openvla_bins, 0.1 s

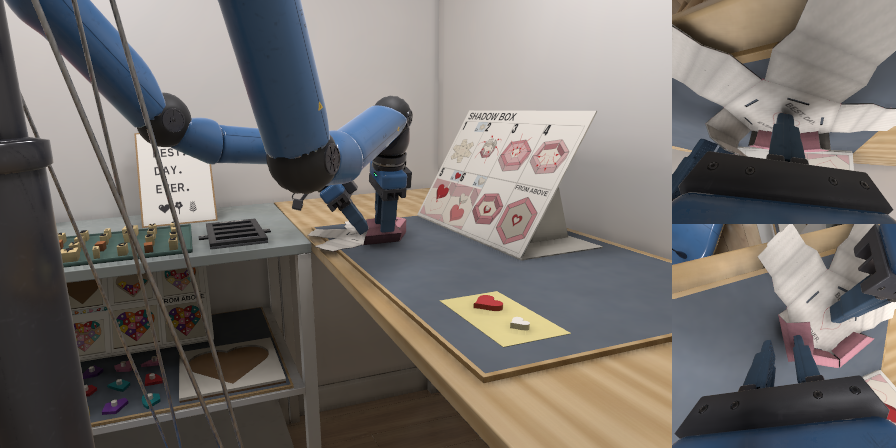R 102 -4 1052, -1 89 45, -22 -44 87, 28. L 61 7 1156, 61 79 12, 13 -24 96, 0. Base. Camera 307, -4 -97 -23

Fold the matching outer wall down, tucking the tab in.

128 128 128 128 128 128 77 128 128 128 128 128 128 0 128 128 128
